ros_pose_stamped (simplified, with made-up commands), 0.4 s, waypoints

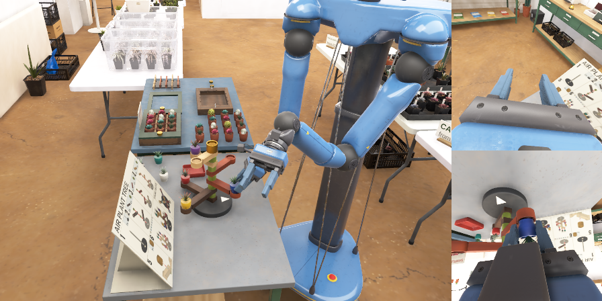R 483 -172 157, 41 -41 -82, 71 70 0, 38. L 696 46 383, 85 15 -50, 17 -99 0, 56. Base. Camera 1343 476 989, -65 -54 -53, -65 76 2
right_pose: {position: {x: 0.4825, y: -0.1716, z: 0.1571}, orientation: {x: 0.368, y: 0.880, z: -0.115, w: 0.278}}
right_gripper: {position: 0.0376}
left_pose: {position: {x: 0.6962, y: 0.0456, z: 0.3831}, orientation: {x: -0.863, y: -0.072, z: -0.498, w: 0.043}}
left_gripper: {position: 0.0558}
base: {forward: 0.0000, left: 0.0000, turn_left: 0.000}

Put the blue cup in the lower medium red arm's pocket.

right_pose: {position: {x: 0.4816, y: -0.1701, z: 0.1511}, orientation: {x: 0.361, y: 0.868, z: -0.135, w: 0.313}}
right_gripper: {position: 0.0298}
left_pose: {position: {x: 0.6960, y: 0.0456, z: 0.3830}, orientation: {x: -0.863, y: -0.072, z: -0.498, w: 0.043}}
